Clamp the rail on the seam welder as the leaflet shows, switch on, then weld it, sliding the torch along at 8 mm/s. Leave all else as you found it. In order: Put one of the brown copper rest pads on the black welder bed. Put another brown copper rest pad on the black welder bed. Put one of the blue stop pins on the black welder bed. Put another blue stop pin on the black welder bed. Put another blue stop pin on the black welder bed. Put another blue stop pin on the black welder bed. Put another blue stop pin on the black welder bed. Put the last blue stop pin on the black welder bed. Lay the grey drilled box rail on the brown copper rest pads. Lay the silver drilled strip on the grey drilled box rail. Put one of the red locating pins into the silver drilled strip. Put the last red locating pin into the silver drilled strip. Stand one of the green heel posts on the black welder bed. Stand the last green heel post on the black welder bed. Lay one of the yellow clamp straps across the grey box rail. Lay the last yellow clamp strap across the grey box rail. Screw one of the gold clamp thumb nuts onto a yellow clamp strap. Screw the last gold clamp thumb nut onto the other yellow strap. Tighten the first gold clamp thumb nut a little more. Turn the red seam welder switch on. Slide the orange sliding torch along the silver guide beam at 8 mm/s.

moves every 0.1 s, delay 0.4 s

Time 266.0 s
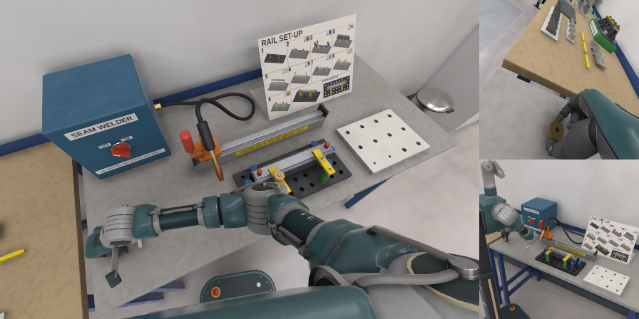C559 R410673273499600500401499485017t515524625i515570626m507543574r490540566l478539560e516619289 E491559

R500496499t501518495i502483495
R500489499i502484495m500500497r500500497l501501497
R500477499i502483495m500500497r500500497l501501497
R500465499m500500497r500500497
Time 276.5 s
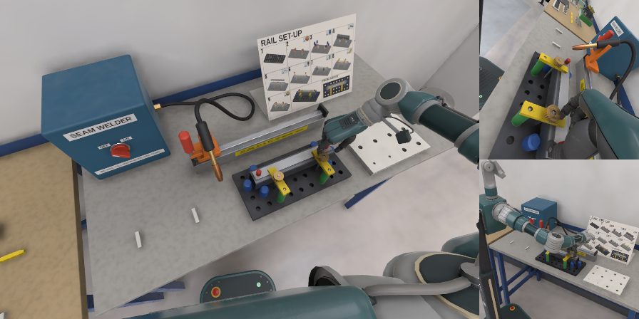C559 R571647344500600500401500485023t515523624i513577626m507545564r490543557l478542551e615574276 E491559

R497500485i501503500
R493501488i500505501
R491501491i499506501
R488501493i499508502
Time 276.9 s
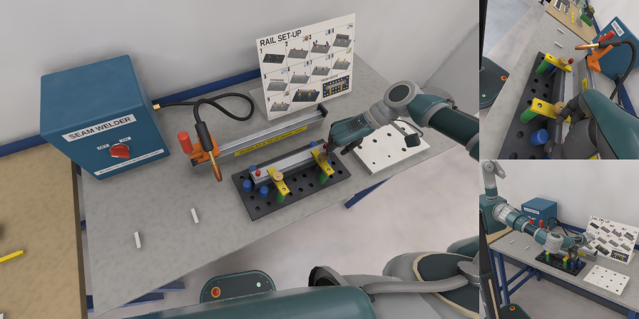C559 R574647341500600500401500485017t515523624i516564624m507545564r490543557l478541552e616572274 E491559

R487500496i498510502
R486500501i498512502
R487500506i498512502
R489500510i498511501
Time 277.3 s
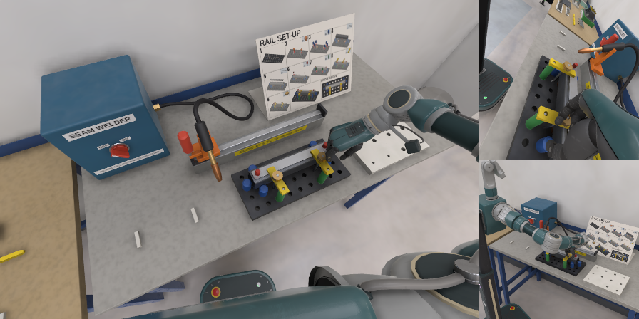C559 R572647337500600500401500485016t515523624i516563624m507545564r490543557l478541552e617570272 E491559

R493499512i497508500
R497500509
Ri499499500
Ri500497500
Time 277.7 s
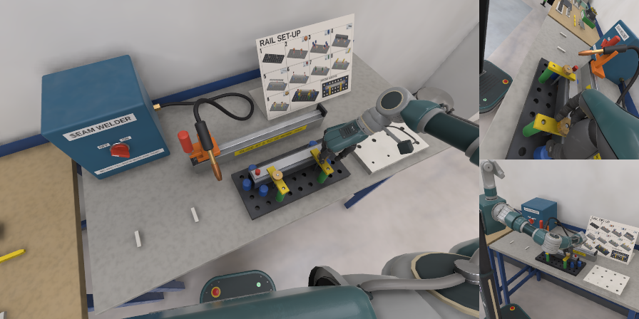C559 R568647337500600499401500484021t515523624i516573626m507545564r490543557l478541552e617571273 E491559

Ri501494500
Ri501493500
Ri502492499
R500499499i502492499
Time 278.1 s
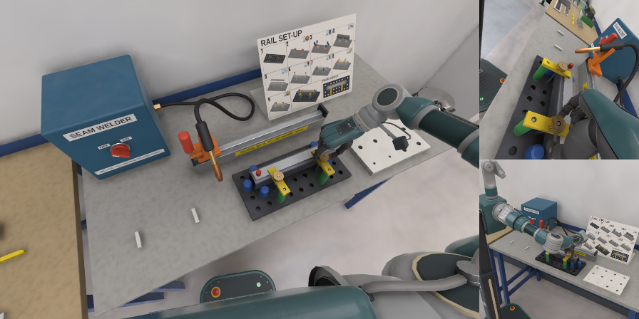C559 R567648340500600500401500485024t515523624i513578626m507545564r490543557l478541552e615573274 E491559

R501499502i502491499
R502499506i501491499
R504499508i501490499
R507499509i501489498
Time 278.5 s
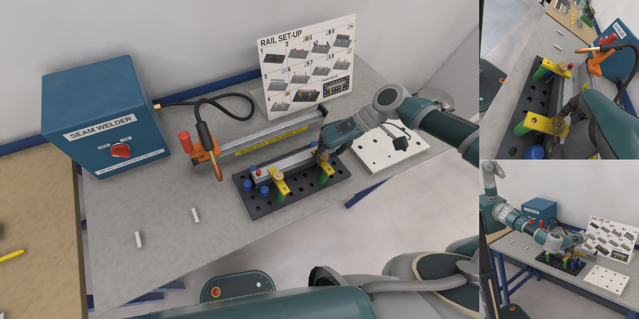C559 R567648340500600500401500485023t515523624i514576626m507545564r490543557l478541552e616573274 E491559

R510499507i501487498
R513499504i502486498
R515499499
R514499493i502488498
